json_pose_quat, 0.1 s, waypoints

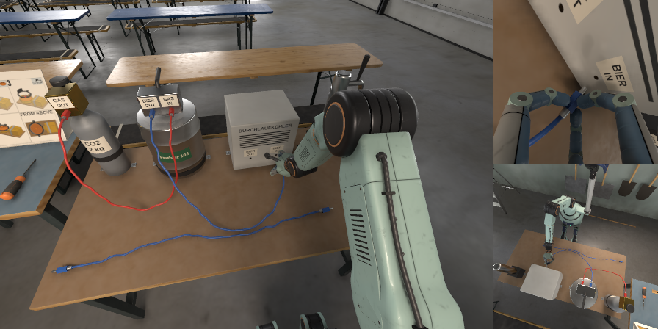R 631 -55 73, 68 0 -74, 38 -86 34, 15, tips 0 -18 132, 10 5 131, -14 8 132. Base. Head -10 48. Camera 52 196 755, 66 -12 -74, -17 -98 0
{"arm": {"position": [0.631, -0.055, 0.073], "rotation": [0.094, 0.899, 0.245, 0.350], "gripper": 0.015, "thumb": [0.000, -0.018, 0.132], "index": [0.010, 0.005, 0.131], "middle": [-0.014, 0.008, 0.132]}, "base": [0.000, 0.000, 0.000], "head": [-0.175, 0.837]}

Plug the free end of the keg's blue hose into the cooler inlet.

{"arm": {"position": [0.639, -0.055, 0.071], "rotation": [0.094, 0.899, 0.245, 0.351], "gripper": 0.001, "thumb": [0.000, -0.011, 0.127], "index": [0.010, 0.005, 0.132], "middle": [-0.006, -0.001, 0.125]}, "head": [-0.178, 0.837]}
